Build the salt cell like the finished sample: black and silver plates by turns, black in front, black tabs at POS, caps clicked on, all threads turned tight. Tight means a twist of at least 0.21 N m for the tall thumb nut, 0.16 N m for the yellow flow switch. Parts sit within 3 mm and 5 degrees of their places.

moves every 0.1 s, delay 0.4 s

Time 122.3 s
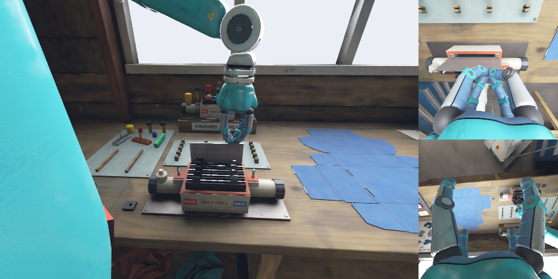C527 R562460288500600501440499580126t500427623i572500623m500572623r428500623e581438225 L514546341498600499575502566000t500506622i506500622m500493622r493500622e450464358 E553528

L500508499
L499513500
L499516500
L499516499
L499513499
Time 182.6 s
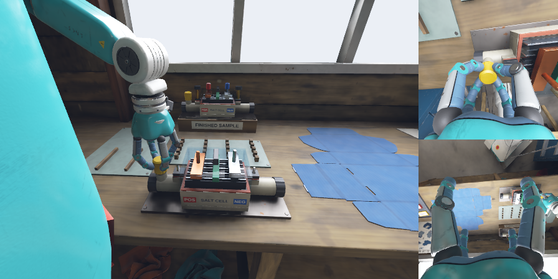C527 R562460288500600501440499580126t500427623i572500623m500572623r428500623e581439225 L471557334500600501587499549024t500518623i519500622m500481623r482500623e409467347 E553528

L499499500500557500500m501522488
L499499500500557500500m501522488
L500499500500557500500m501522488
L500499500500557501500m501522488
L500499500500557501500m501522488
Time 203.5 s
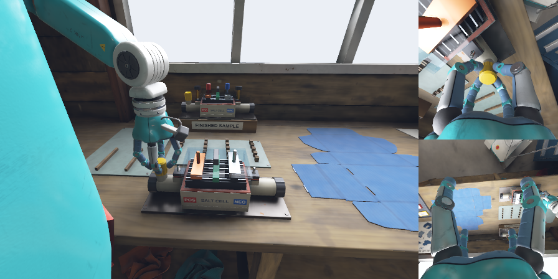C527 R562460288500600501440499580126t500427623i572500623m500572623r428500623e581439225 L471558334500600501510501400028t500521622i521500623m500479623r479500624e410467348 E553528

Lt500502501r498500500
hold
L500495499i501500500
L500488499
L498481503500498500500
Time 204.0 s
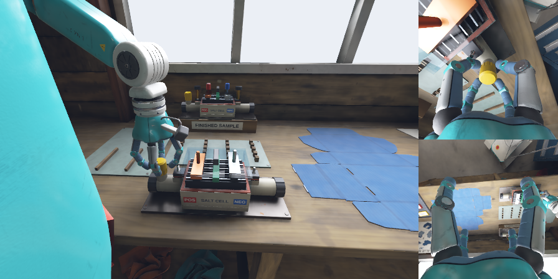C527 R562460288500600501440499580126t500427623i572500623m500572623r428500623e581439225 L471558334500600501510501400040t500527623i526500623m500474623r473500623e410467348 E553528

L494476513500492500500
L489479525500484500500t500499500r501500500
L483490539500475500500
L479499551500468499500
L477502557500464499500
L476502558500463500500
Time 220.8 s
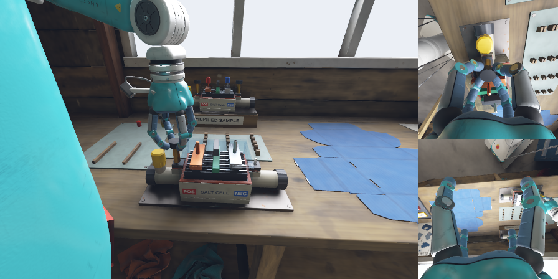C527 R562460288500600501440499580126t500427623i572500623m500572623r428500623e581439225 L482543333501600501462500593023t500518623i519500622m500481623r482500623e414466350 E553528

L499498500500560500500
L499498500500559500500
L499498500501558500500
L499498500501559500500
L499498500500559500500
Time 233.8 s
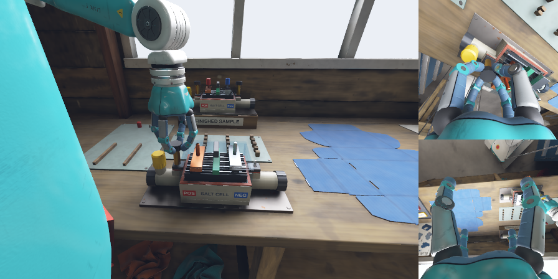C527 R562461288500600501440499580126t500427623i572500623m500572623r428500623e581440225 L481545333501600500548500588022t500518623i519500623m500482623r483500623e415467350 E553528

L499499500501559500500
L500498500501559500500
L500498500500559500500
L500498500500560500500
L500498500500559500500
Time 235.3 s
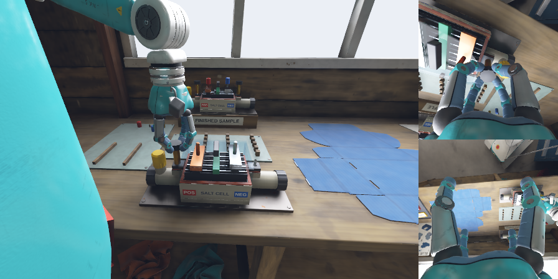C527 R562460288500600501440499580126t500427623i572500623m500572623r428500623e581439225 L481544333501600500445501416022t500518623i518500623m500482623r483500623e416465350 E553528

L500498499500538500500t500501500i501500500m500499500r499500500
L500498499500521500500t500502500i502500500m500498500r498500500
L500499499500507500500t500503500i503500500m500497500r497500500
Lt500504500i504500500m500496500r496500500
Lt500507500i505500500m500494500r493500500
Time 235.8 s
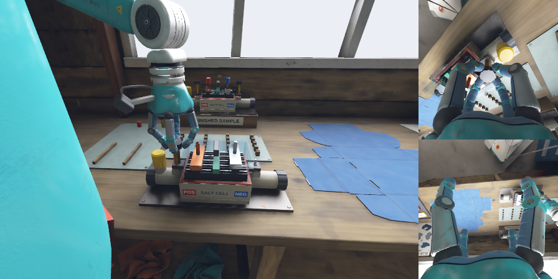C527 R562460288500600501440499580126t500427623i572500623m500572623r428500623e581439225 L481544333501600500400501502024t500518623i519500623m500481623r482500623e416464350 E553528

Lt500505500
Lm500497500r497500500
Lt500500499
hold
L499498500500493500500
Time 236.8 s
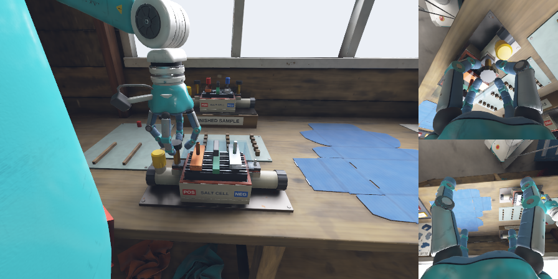C527 R562460288500600501440499580126t500427623i572500623m500572623r428500623e581439225 L481544333501600500400501500039t500526623i526500623m500474623r474500624e416463350 E553528

L499499500500445500500
L499499499500445500500e501498500
L500499499500445500500
L500498500500446499500
L499498500500445499500
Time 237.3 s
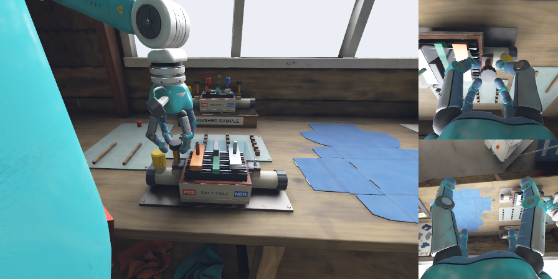C527 R562460288500600501440499580126t500427623i572500623m500572623r428500623e581439225 L481544333501600500433501425039t500526623i526500623m500474623r474500624e416464350 E553528

L499499499500445500500
L500499499500446500500
L500499500500446500500
L499499500500446500500
L499499499500446500500
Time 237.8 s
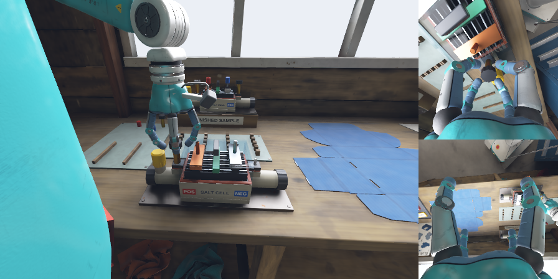C527 R562460288500600501440499580126t500427623i572500623m500572623r428500623e581439225 L482544333501600500539500408039t500526623i526500623m500474623r474500624e416464350 E553528

L500499499500446499500t500496500i494500499m500505500r506500499
L500498499500445499500i494500499
L499498500500450500500t500496501i495500500m500505500r506500500
L499499500500459500500t500496500i496500500m500505500r505500500e501500500
L500499499500480500500t500495500i496500500m500505500r505500500
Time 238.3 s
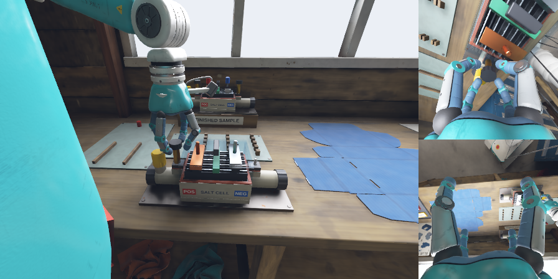C527 R562460288500600501440499580126t500427623i572500623m500572623r428500623e581439225 L481544333500600500597500475039t500526623i526500623m500474623r474500624e415465350 E553528

L500499499500508500500t500495500i495500500m500505500r501500500
L500499500500531500500t500497500i500500499m500500499
L500499500500545500500t500496498i493500497m500507497r508500497
L499499499500552500500t500493496i487500494m500514494r515500494
L499499499500554500500t500491495i485500493m500517492r517500492
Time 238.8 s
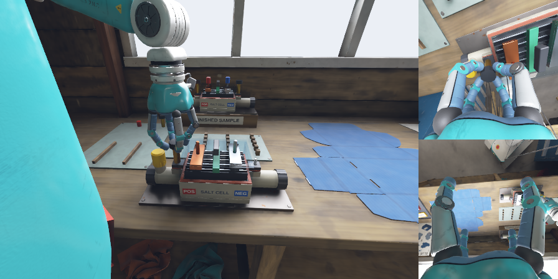C527 R562460288500600501440499580126t500427623i572500623m500572623r428500623e581439225 L481543333501600500594499534025t500519624i519500624m500480624r481500624e415465350 E553528

L499499500500555500500
L499498500500555500500e502497500
L499498500501554500500r516500492
L500498500501554500500i485500493
L500498500500554500500t500490495i484500492m500517492r518500491
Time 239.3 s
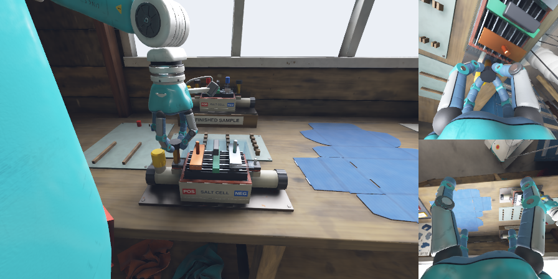C527 R562460288500600501440499580126t500427623i572500623m500572623r428500623e581439225 L481544333501600500583499444023t500518623i518500623m500482623r482500623e415465350 E553528

L500498500500554500500
L500498500500554500500
L500498500500555500500
L500498500500555500500
L500498500501554500500e502495501
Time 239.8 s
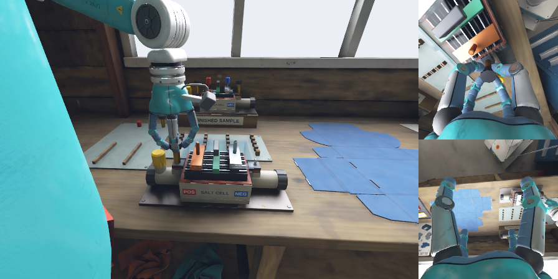C527 R562460288500600501440499580126t500427623i572500623m500572623r428500623e581439225 L482544333501600500497500400023t500518623i518500623m500482623r482500623e416465350 E553528

L500498500501549500500t500495498i492500497m500509497r509500496
L500498500500541500500t500499500i499500500m500501500r501500500
L500498500500527500500t500501500i501500500m500499500r499500500
L500499500500512500500t500503500i503500500m500497500r497500500
Lt500503499i503500499m500496499r496500499
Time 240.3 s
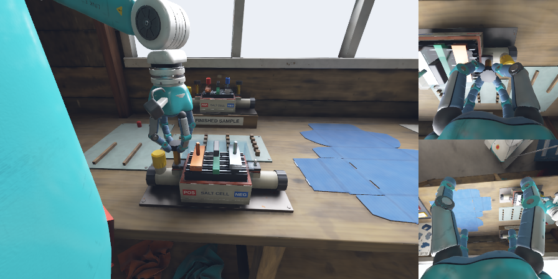C527 R562461288500600501440499580126t500427623i572500623m500572623r428500623e581440225 L481545333501600501419501441023t500518623i518500623m500482623r482500623e416464350 E553528

Lt500506499i506500499m500494499r493500499
Lt500505500i505500500m500495500r495500500
hold
hold
hold
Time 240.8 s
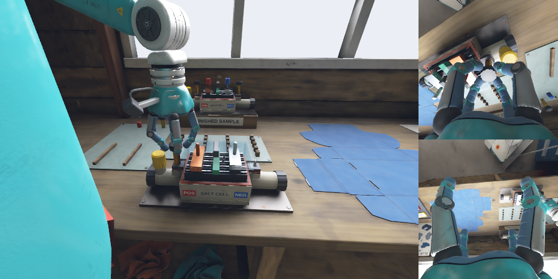C527 R562461288500600501440499580126t500427623i572500623m500572623r428500623e582440225 L482545333501600501404501471030t500522623i521500623m500478623r478500623e416464351 E553528

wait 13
L499490500
L499481501500499500500i501500500m500499500r499500500
L496477508500493500500
L492480519500484500500
L487492534500471500500
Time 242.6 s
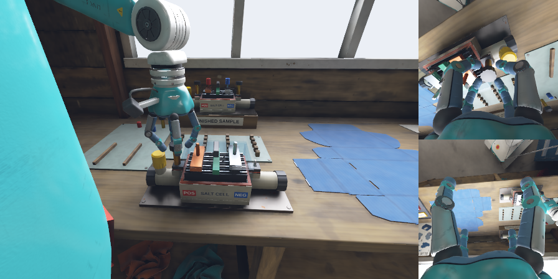C527 R562461288500600501440499580126t500427623i572500623m500572623r428500623e581440225 L481543333501600500404501471038t500526623i526500623m500474623r474500623e416463350 E553528

L483504547500460500500
L479510556500454500500
L478511558500453499500
L478512558500452500500
L478512558500452500500
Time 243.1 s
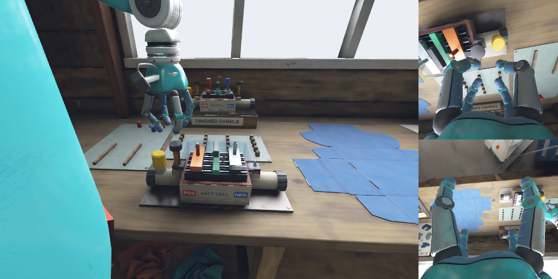C527 R562461288500600501440499580126t500427623i572500623m500572623r428500623e582440225 L476538348500600500424500435039t500526623i526500623m500473623r473500623e410454345 E553528

L479512558500452500500
L478511558501452500500
L478511558501452500500
L479511558500452500500
L480511556500454500500
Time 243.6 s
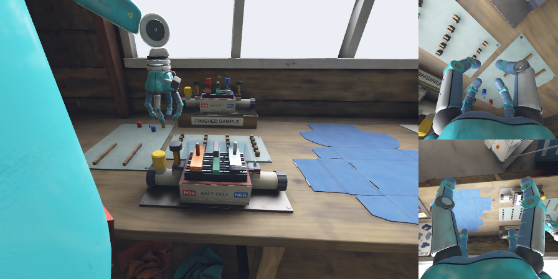C527 R562461288500600501440499580126t500427623i572500623m500572623r428500623e582440225 L466544377501600500496500400039t500526623i526500623m500473623r473500623e409455345 E553528

L481510551501458501500
L484507543501465501500
L488505534501473500500
L493503522501482500500
L495501513501489500500
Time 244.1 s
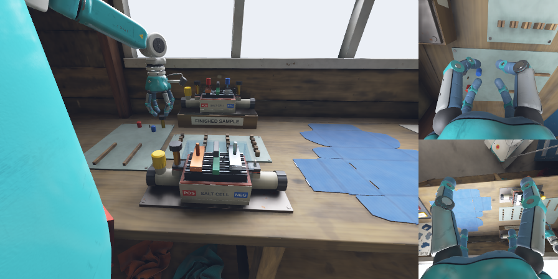C527 R562461288500600501440499580126t500427623i572500623m500572623r428500623e582440225 L455551408501600499576499435039t500526623i526500623m500473623r473500623e416468351 E553528

L497499506
L499498502501499500500
hold
hold
hold
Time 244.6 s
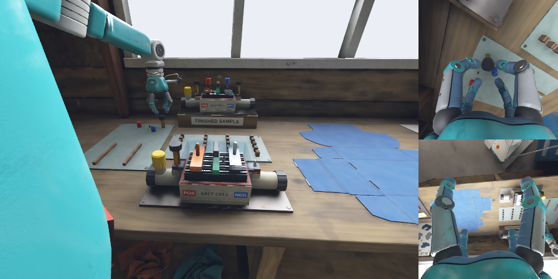C527 R562461288500600501440499580126t500427623i572500623m500572623r428500623e581440225 L449554421501600500595499469039t500526623i526500623m500473623r473500623e428479355 E553528

L500504500500500501500
L502509500
L502512500
L500512500
L500510500
L499507500
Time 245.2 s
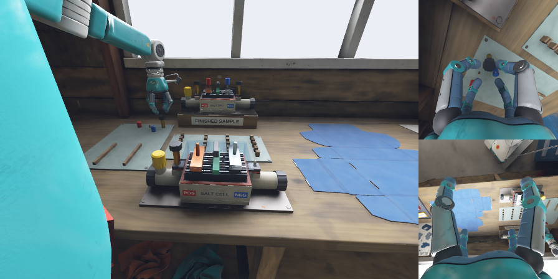C527 R562461288500600501440499580126t500427623i572500623m500572623r428500623e582440225 L450555422500600500595500469039t500526623i526500623m500473623r473500623e430481355 E553528

hold
hold
Lt500496500i496500500m500504500r505500500
Lt500495500m500505500r506500500
Lt500495500i496500500m500505500r506500500
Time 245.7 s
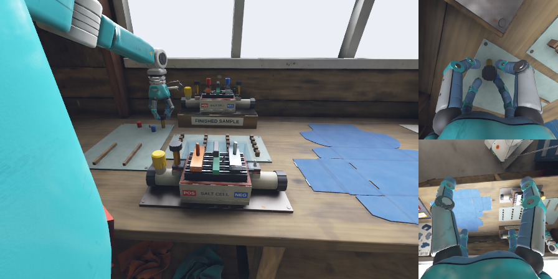C527 R562461288500600501440499580126t500427623i572500623m500572623r428500623e581440225 L450561422500600500595501469039t500526623i526500623m500473623r473500623e432484356 E553528

Lt500495500i496500500m500505500r506500500
Lt500495500i496500500m500505500r506500500
Lt500495500i496500500m500505500r506500500
Lt500501500i495500500m500501500r502500499
Lt500497498i495500498m500506497r507500497
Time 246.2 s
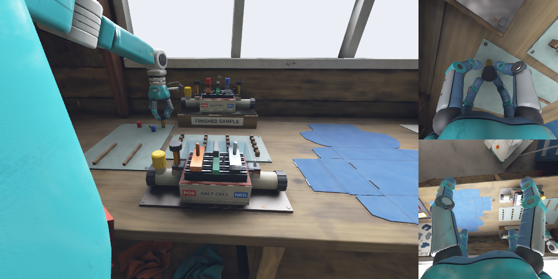C527 R562461288500600501440499580126t500427623i572500623m500572623r428500623e581440225 L450561422500600500595501469030t500521623i523500623m500478623r479500624e432484355 E553528

L500500500t500491496i489500495m500514494r514500493
Lt500487494i484500491m500518491r519500490
Lt500490495i487500493m500514493r515500492
Lt500491496i487500494r515500493
hold
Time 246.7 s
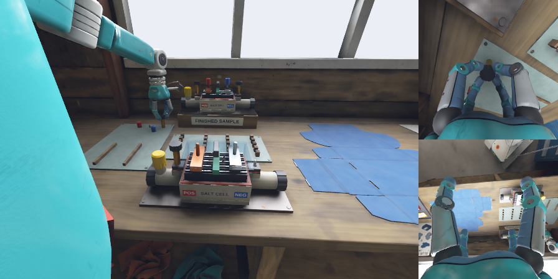C527 R562461288500600501440499580126t500427623i572500623m500572623r428500623e581440225 L450561422500600500595501469025t500519623i520500624m500480624r481500624e432484356 E553528

hold
L499491499
L500483498500499500500
L505479492500494500500
L512479484500487500500e483474496
L521482473500477500500
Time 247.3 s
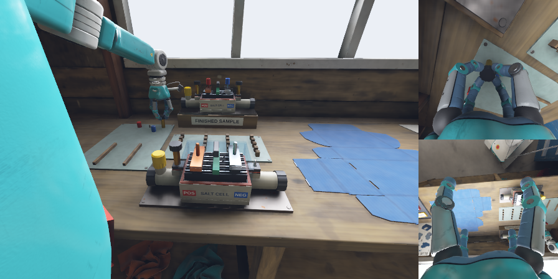C527 R562461288500600501440499580126t500427623i572500623m500572623r428500623e581440225 L450561422500600500595501469023t500518623i519500623m500481623r483500623e431483356 E553528

L530484462500468500500
L534485456500463500500
L536486454500461499500t500490495m500515493r516500492
L537486454500461499500t500488494i485500492m500516492r518500491
L537486454499461500500t500487494i483500491m500518491r519500490
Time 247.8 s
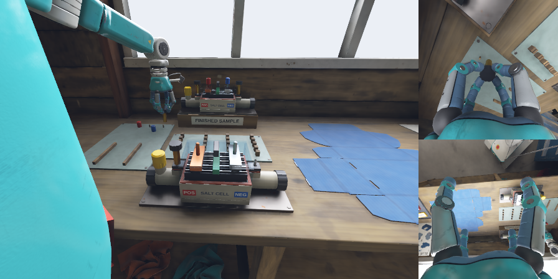C527 R562461288500600501440499580126t500427623i572500623m500572623r428500623e581439225 L458551413499600501600501495023t500518623i519500623m500481623r483500623e423471354 E553528

L537485454499460500500t500487493i482500490m500519490r520500489
L537485454500460500500i482501491
L537485455500461500500
L536486455500461499500
L536486455500461499500
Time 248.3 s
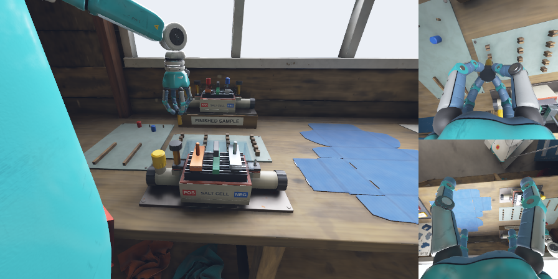C527 R562460288500600501440499580126t500427623i572500623m500572623r428500623e581439225 L476545391500600501583500555022t500517623i519500622m500482623r483500623e420464352 E553528

L536486455499461500500
L537485455499460500500
L537485455500460500500e534506508
L537485455500461500500e538505507
L535487456500462500500e542506505
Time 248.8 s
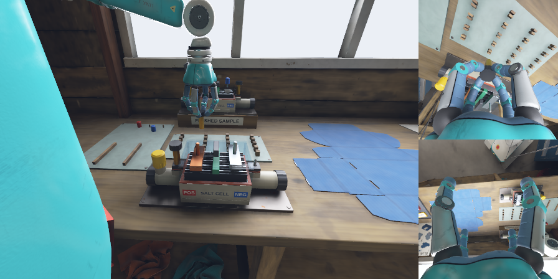C527 R562461288500600501440499580126t500427623i572500623m500572623r428500623e581439225 L496537366500600501525499597022t500517622i519500622m500482623r483500623e426465355 E553528

L532492460500465500500e540507503
L527499466500471499500
L518510477500480499500
L510519487499487500500t500489495i485501493m499516492r518501491
L504518494499494500500t500491496i488501495m499514494r515501493
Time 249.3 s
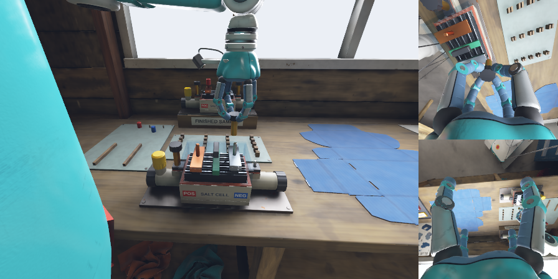C527 R562461288500600501440499580126t500427623i572500623m500572623r428500623e581440225 L518530339500600501448500586022t500517622i519500622m500482623r483500623e451470358 E553528

L501512497i488501495m499514494r515501493
L500505499i488501495m499514494r515501493
Lm499514494r515501493
L499499500
hold
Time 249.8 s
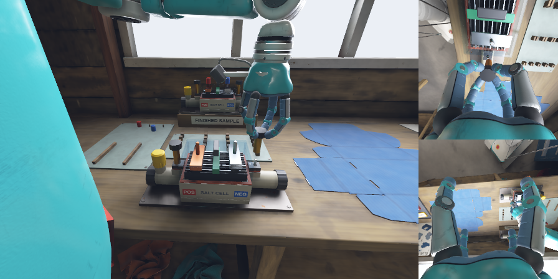C527 R562460288500600501440499580126t500427623i572500623m500572623r428500623e581439225 L525536330500600500427500569023t500517623i519500622m500481623r483500623e459474358 E553528

hold
hold
L500500498501500501500
L500502498
L500503498
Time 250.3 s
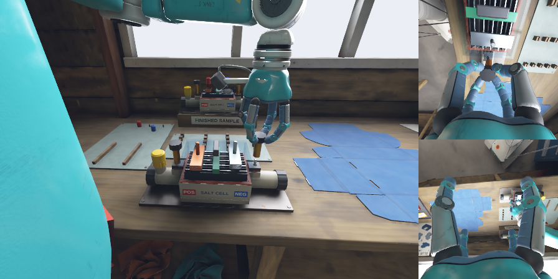C527 R562460288500600501440499580126t500427623i572500623m500572623r428500623e581439225 L525538330500600500427500569023t500517623i519500623m500481623r483500623e459475358 E553528

L499505499
L499506500
L499506500500500501500
L500505500
L500505501
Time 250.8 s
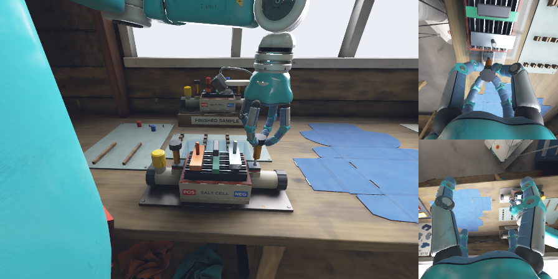C527 R562460288500600501440499580126t500427623i572500623m500572623r428500623e581439225 L526539330499600501427499569023t500517623i519500623m500481623r483500623e460476358 E553528

hold
Lt500489495i487501494m499514494r515501493
Lt500488494i485501493m499516492r518501491
Lt500487493i483501491m499518491r519501489
L500500499500502499500t500486493i482501491m499519491r520501489
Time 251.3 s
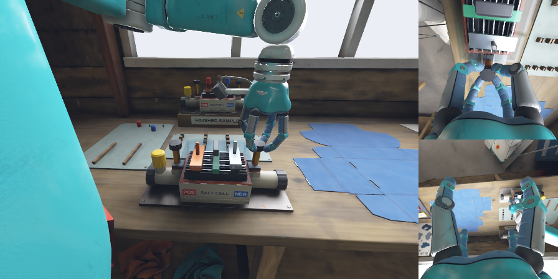C527 R562460288500600501440499580126t500427623i572500623m500572623r428500623e581439225 L525543331498600500427498569023t500518623i519500622m500482623r483500623e460478358 E553528

L500500499500514500500i482501491m499518491r520501489
L500500499500529500500i483501491m499518491r520501489
L500500499499544500500i483501491m499518490r520501489
L500500499499554500500i483501491m499518491r520501489
L500500499499559500500i483501491m499518491r520501489
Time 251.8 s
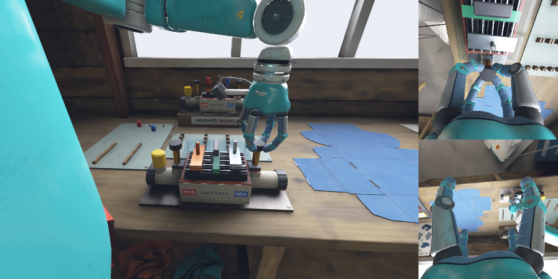C527 R562460288500600501440499580126t500427623i572500623m500572623r428500623e581439225 L526543331499600500430499571022t500518623i519500622m500482623r483500623e460478358 E553528

L500500499500560500500i483501491m499518491r520501489e502495500
L500500500500559501500i482502491m499518491r520502489
L500500500499559501500i482502491m499518491r520502489
L499500500499560500500i482502492m499519491r520502489
L499500500499560500500i482502491m499519490r520502489
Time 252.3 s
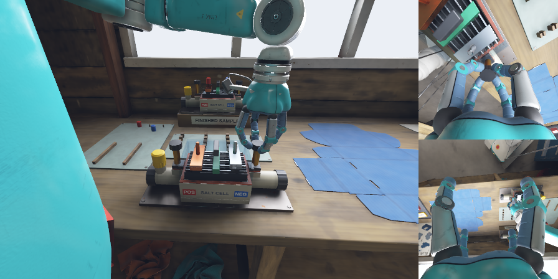C527 R562460288500600501440499580126t500427623i572500623m500572623r428500623e581439225 L526543330499600500501500600022t500517623i519500622m500482623r483500623e460477358 E553528

L499500500499560501500i483502491m499519490r520502489e502495500
L500500500499559501500i483502491m499519490r520502489
L500500501499559500500i483502492m499519491r520502489
L500500501499559500500i483502492m499519490r520502489
L500500501499559501500i483502492m499519490r520502489
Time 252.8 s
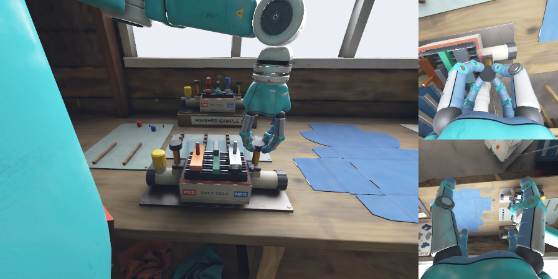C527 R562460288500600501440499580126t500427623i572500623m500572623r428500623e581439225 L526543330499600501590500544022t500517623i519500622m500482623r483500623e461475358 E553528

L500500501499560501500i483502492m499519490r520502489e501496500
L500500501499560500500i483502492m499519490r520502489
L500500501499559500500i483502492m499519490r520502489
L500500501499559501500i483502492m499519491r520502489
L501500501499559501500i483502492m499519491r521502489
